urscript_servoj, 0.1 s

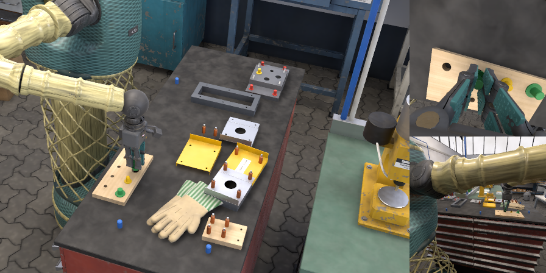R joints 145 78 25 119 -87 -76 22, 574 -499 56, 0 0 -100, 21 -98 0, 12. Torso joints 713. Base. Camera 1363 -1543 1214, -36 69 -62, 86 50 7
servoj([2.5378, 1.3659, 0.4283, 2.0704, -1.5134, -1.3313, 0.3819])
rq_move(228)
set_torso([0.713])
set_base([0.000, 0.000, 0.0000])

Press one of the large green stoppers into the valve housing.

servoj([2.5431, 1.3252, 0.4867, 2.0858, -1.4565, -1.3691, 0.4179])
rq_move(255)
set_torso([0.714])
set_base([0.000, 0.000, 0.0002])
